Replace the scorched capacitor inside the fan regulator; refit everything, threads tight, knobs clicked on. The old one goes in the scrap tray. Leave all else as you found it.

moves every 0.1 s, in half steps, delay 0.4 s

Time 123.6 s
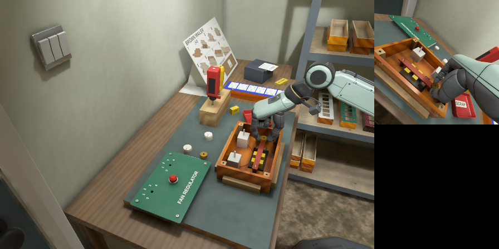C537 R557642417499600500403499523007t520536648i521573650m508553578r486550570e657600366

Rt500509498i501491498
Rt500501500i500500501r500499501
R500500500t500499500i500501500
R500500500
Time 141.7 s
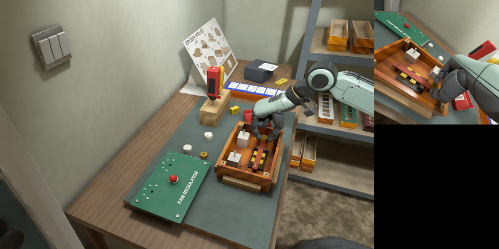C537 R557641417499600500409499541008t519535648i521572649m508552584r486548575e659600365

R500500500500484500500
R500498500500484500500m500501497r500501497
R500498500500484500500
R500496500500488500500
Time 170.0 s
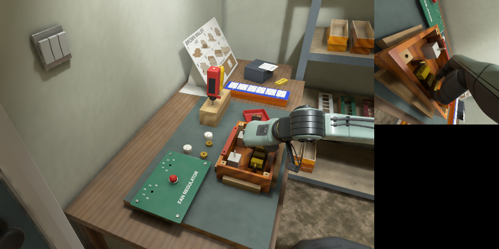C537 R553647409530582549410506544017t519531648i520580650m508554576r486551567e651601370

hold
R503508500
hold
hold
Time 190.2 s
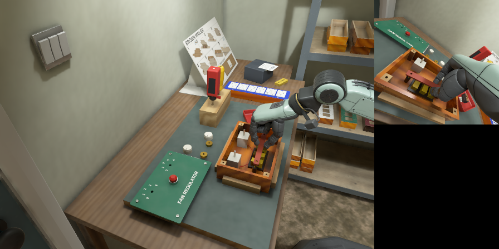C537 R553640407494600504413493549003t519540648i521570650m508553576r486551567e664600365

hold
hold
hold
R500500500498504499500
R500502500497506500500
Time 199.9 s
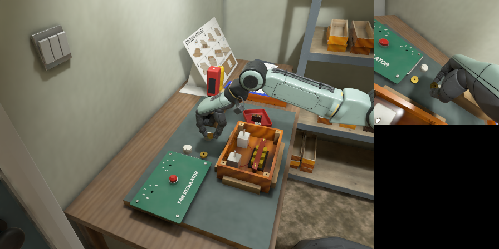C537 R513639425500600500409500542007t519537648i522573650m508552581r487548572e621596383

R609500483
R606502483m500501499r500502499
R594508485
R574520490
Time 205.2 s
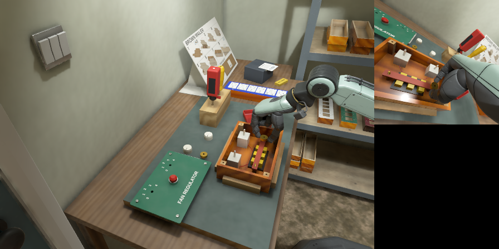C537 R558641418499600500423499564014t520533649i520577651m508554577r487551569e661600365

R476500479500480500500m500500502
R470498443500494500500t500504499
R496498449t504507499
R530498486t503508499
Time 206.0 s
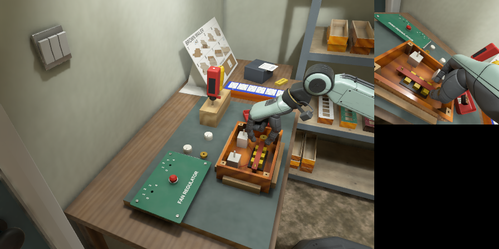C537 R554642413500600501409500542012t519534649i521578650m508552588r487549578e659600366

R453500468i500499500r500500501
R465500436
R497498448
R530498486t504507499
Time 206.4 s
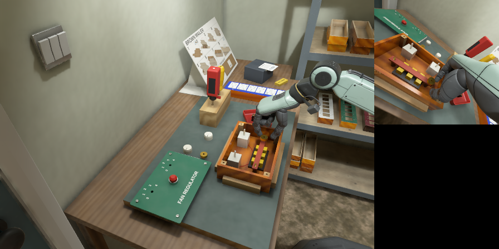C537 R560642422499600500409499542011t520536649i521579650m508552589r487549579e659600364

R544500532t501502500
R535500561
R504502548
R471502515i500496499
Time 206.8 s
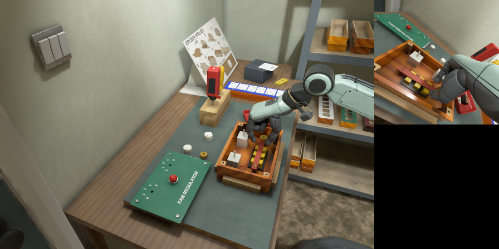C537 R554642413500600501409500542013t519533649i521578650m508552589r487549580e659600366

R456500468i500499500
R463500435
R496498449
R530498489t503506499
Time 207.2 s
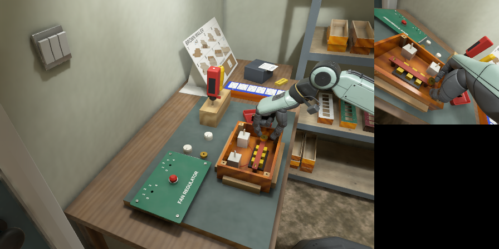C537 R560642421499600500409499542011t520535649i521579650m508552589r487549580e659600364

R544500532t500501500
R535500561
R504502548
R470500514i500496499
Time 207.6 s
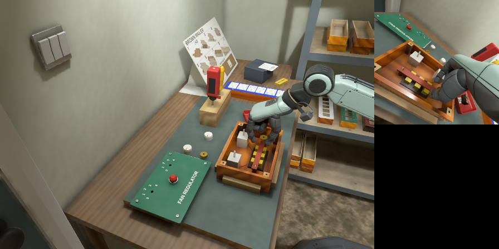C537 R554642413500600501409500542012t519534649i521578650m508552589r487549580e659600366

R456498468
R465500436
R496498449t506505499
R529498488t504507499
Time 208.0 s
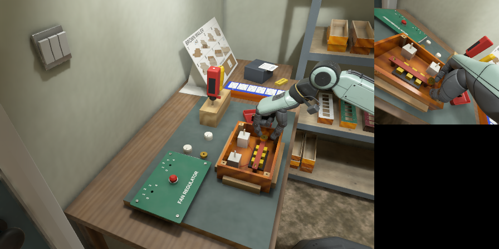C537 R560642422499600500409499542012t519535649i521578650m508552589r487549580e659600364

R544502532t501501499
R535500561
R504502548t500499500
R471502515
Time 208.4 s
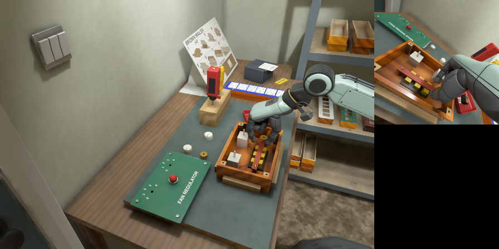C537 R554642413500600501409500542012t519534649i521577650m508552589r487549580e659600366

R456498468
R463498435
R496498449t505505500
R530500489t503506499
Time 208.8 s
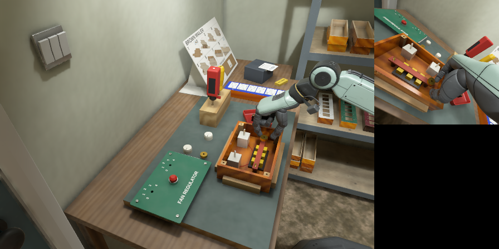C537 R560642421499600500409499542011t520535648i521578650m508552589r487549580e659600364

R545502533t500502500
R539500559
R525502545
R510500516t500499500i500495499
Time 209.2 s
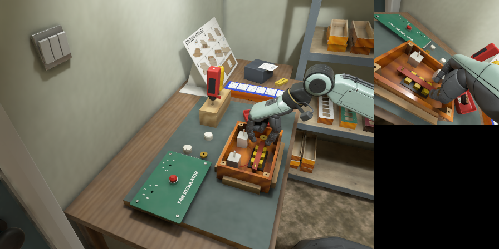C537 R554642413500600501409500542012t519533649i521577650m508552589r487549580e659600366

Ri500499500
hold
R496500499
R479500503
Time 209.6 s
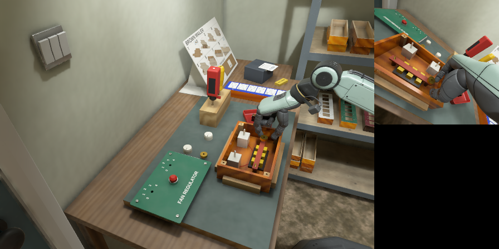C537 R562642421499600500409499542011t519535649i521578650m508552589r487549580e660600363

R460500500
R455500467
R465500436
R497498451t505506500
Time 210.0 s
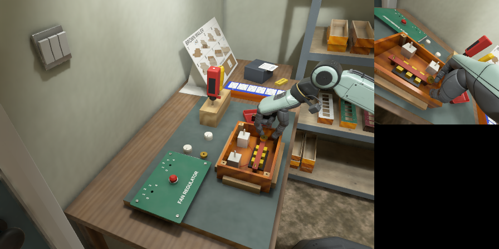C537 R562642421500600500409500542011t520535649i521577650m508552589r487549580e660600363

R532498487t503507499
R545502533t501502500
R535500561
R503502549t500499500
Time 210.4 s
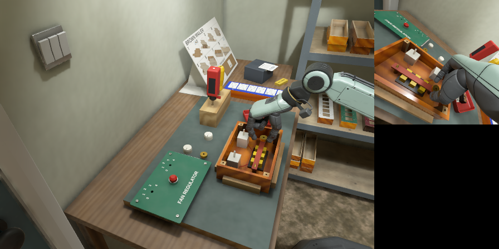C537 R554642415500600500409500542016t517530649i521577650m508552589r487549580e658600366

R471502515i500496499
R456500468i500499500
R465500436
R496498449t505505500
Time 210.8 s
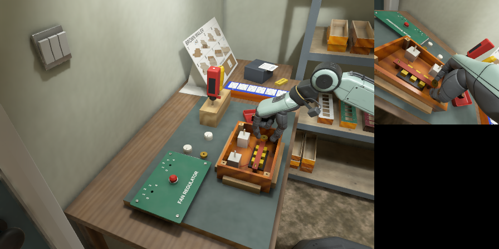C537 R561642419499600500409499542012t520535649i520581651m508552589r487549580e660600363

R532498487t503506499
R544500532
R535500561t500501500
R503502549t500499500
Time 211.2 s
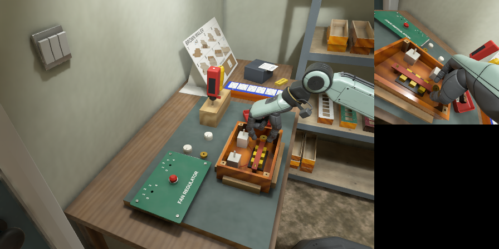C537 R554642415500600500409500542016t517530649i521577650m508552589r487549580e658600366

R470500514
R456498468
R465500436
R496498449t505505500
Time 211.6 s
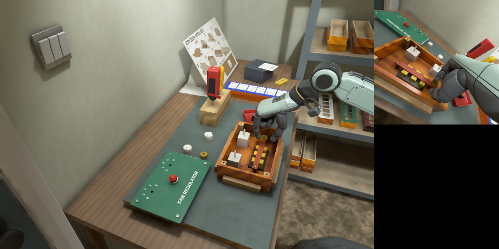C537 R561642420499600500409499542012t520536648i520581651m508552589r487549580e660600363

R530498489t503506500
R545502533
R535500561t500501500
R504502548t500499500
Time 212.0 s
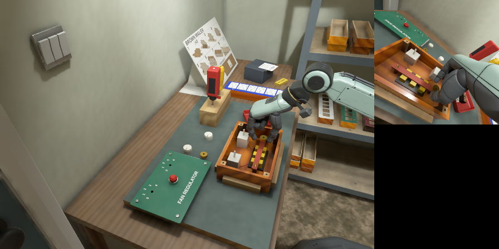C537 R554642415500600500409500542016t517530649i521577650m508552589r487549580e658600366

R470502514t499499500
R456500468
R465500436
R496498449t506505499
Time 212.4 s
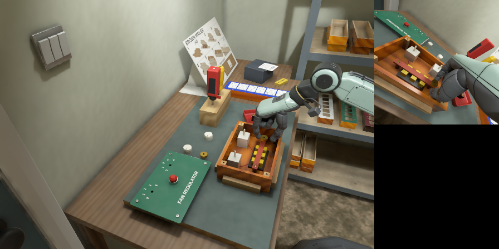C537 R561642420499600500409499542012t520536649i520581651m508552589r487549580e660600363

R530498489t504506499
R544500532t501502500
R535500561
R504502548
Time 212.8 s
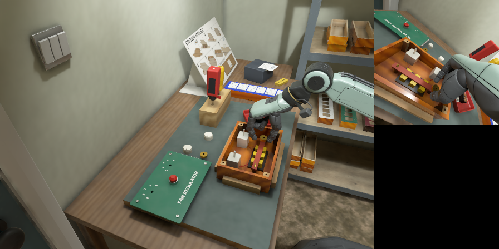C537 R555642417500600500409500542017t514529649i521577650m508552589r487549580e658600366

R470500514t499499500
R456498468
R465500436
R496498449t506505499
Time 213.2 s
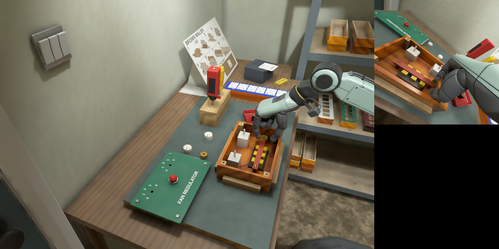C537 R561642420499600500409499542012t520535649i520581651m508552589r487549580e660600363

R530498489
R545502533t501502500
R535500561
R504502548
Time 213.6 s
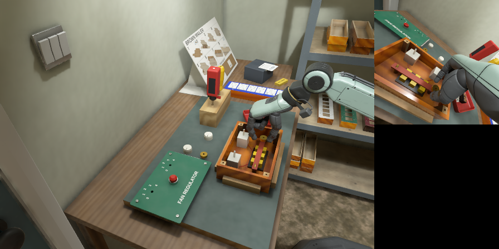C537 R554642415500600500409500542016t516530649i521577650m508552589r487549580e658600366

R470502514
R456500468
R465498436
R496498449
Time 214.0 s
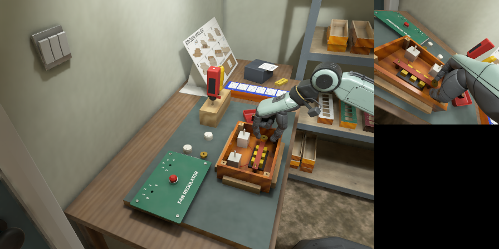C537 R561642420499600500409499542013t520535649i520581651m508552589r487549580e660600363

R529498488t504506499
R544500532t501501500
R539500559
R524502546
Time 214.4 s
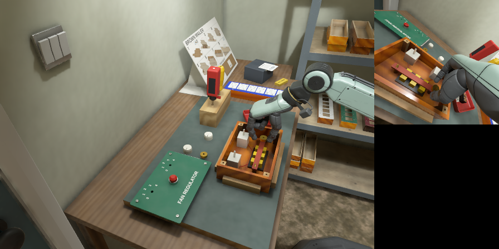C537 R554642415500600500409500542016t517530650i521577650m508552589r487549580e658600366

R510502516i500495499
Ri500499500
hold
R497500500
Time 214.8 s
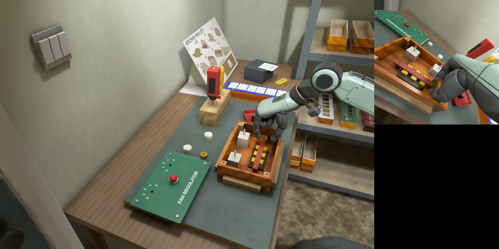C537 R561642419499600500409499542013t520535649i520582651m508552589r487549580e661600363

R479500503
R459500499
R455500467
R465500436
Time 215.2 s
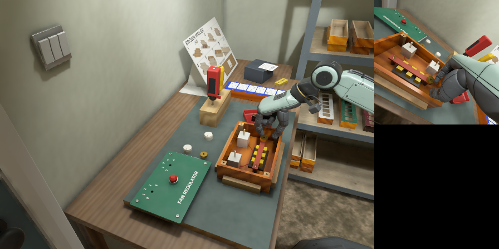C537 R562642421500600500409500542011t520535649i521577650m508552589r487549580e660600363

R497498451
R532498487t503506499
R545500533
R535500561t500500499
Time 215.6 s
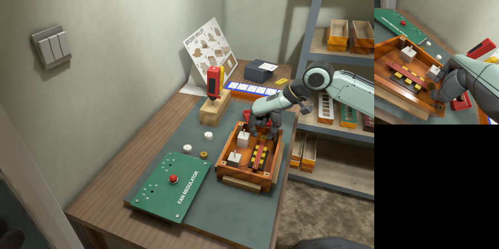C537 R556642419500600500409500542016t515530650i521577650m508552589r487549580e657600366

R503502549
R471502515t499499500i500496499
R456498468
R465498436
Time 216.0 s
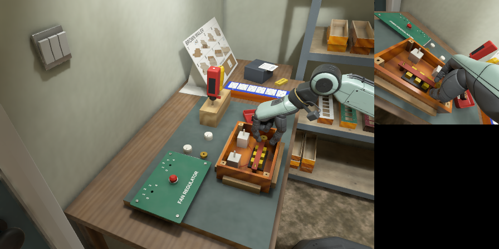C537 R559642416499600500409499542012t520535649i521581651m508552589r487549580e661600364

R496498449t506505500
R530500489t504507499
R544502532t501502500
R535500561
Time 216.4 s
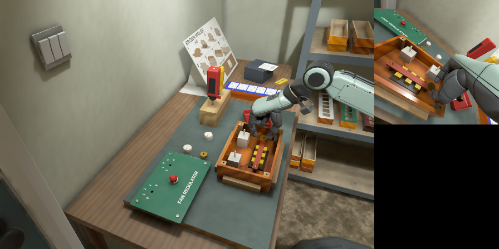C537 R556642419500600500409500542016t514530649i521577650m508552589r487549580e657600366

R504500548
R471500515
R456500468
R463500435
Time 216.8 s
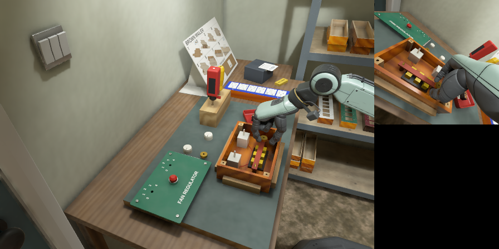C537 R558642414500600500409500542011t520535649i521578650m508552589r487549580e661600364

R496498449
R530498489t504506499
R544500532t501501500
R535500561
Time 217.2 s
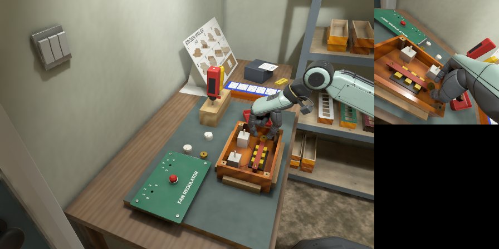C537 R556642419500600500409500542015t515531649i521577650m508552589r487549580e657600366

R504502548
R470502514i500496499
R456500468
R465500436
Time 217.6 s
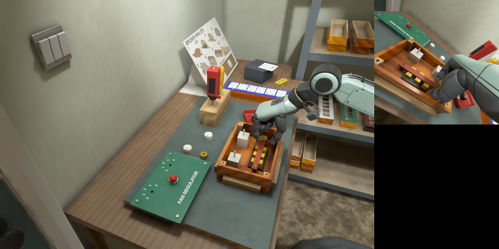C537 R559642416499600500409499542012t520535649i521581651m508552589r487549580e661600364

R496498449t505505499
R530498489t503506498i500501500
R544500532t501502499
R535500561t499500500
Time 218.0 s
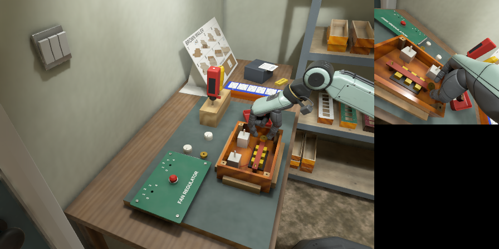C537 R556642419500600500409500542016t515530649i521577650m508552589r487549580e657600366

R503502549
R470500514t500499501i500495500
R456498468i500498500
R465500436i500499500
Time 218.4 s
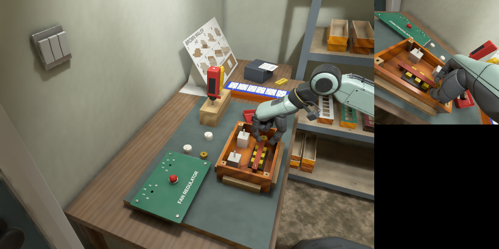C537 R559642416499600500409499542012t520536648i521581650m508552589r487549580e661600364

R496498449t505505499
R530498486t504507499
R544502532t501502499
R535500561
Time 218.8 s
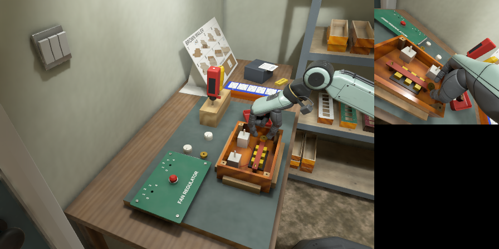C537 R556642419500600500409500542016t515530649i521577650m508552589r487549580e657600366

R504502551t499499500
R471502515
R456500468
R463498435
